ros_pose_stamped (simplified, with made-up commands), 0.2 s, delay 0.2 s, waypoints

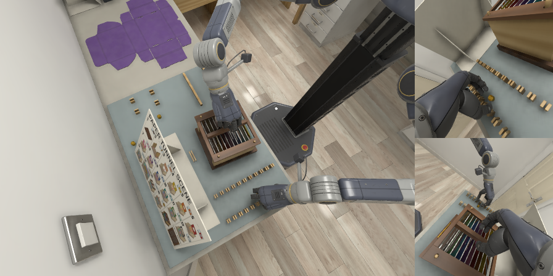R 537 -4 208, -1 2 -100, 4 100 2, 28, tips 15 26 125, 24 68 126, 7 68 125, -10 40 66, -21 39 60. L 527 264 64, -3 0 -100, -94 35 3, 30, tips 15 -25 124, 24 -69 125, 6 -69 125, -10 -40 66, -22 -39 60. Base. Camera 726 207 813, -14 -30 -94, -88 47 -1
right_pose: {position: {x: 0.5367, y: -0.0045, z: 0.2083}, orientation: {x: -0.019, y: -1.000, z: -0.010, w: 0.008}}
right_gripper: {position: 0.0275}
right_thumb: {thumb_x: 0.0150, thumb_y: 0.0256, thumb_z: 0.1247}
right_index: {index_x: 0.0242, index_y: 0.0683, index_z: 0.1255}
right_middle: {middle_x: 0.0066, middle_y: 0.0679, middle_z: 0.1255}
right_ring: {ring_x: -0.0098, ring_y: 0.0404, ring_z: 0.0658}
right_little: {little_x: -0.0214, little_y: 0.0391, little_z: 0.0596}
left_pose: {position: {x: 0.5275, y: 0.2639, z: 0.0641}, orientation: {x: 0.569, y: -0.822, z: -0.007, w: 0.013}}
left_gripper: {position: 0.0298}
left_thumb: {thumb_x: 0.0153, thumb_y: -0.0246, thumb_z: 0.1244}
left_index: {index_x: 0.0236, index_y: -0.0695, index_z: 0.1253}
left_middle: {middle_x: 0.0064, middle_y: -0.0694, middle_z: 0.1252}
left_ring: {ring_x: -0.0096, ring_y: -0.0398, ring_z: 0.0655}
left_little: {little_x: -0.0215, little_y: -0.0393, little_z: 0.0596}
base: {forward: 0.0000, left: 0.0000, turn_left: 0.000}

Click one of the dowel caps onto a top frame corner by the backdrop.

right_pose: {position: {x: 0.5368, y: -0.0048, z: 0.2080}, orientation: {x: -0.019, y: -1.000, z: -0.010, w: 0.008}}
right_gripper: {position: 0.0283}
right_thumb: {thumb_x: 0.0152, thumb_y: 0.0253, thumb_z: 0.1248}
right_index: {index_x: 0.0242, index_y: 0.0692, index_z: 0.1255}
right_middle: {middle_x: 0.0065, middle_y: 0.0684, middle_z: 0.1255}
right_ring: {ring_x: -0.0099, ring_y: 0.0405, ring_z: 0.0658}
right_little: {little_x: -0.0209, little_y: 0.0391, little_z: 0.0591}
left_pose: {position: {x: 0.5265, y: 0.2652, z: 0.0644}, orientation: {x: 0.569, y: -0.822, z: -0.006, w: 0.013}}
left_gripper: {position: 0.0292}
left_thumb: {thumb_x: 0.0153, thumb_y: -0.0251, thumb_z: 0.1240}
left_index: {index_x: 0.0240, index_y: -0.0694, index_z: 0.1254}
left_middle: {middle_x: 0.0064, middle_y: -0.0694, middle_z: 0.1251}
left_little: {little_x: -0.0212, little_y: -0.0382, little_z: 0.0596}
base: {forward: 0.0006, left: 0.0005, turn_left: 0.000}
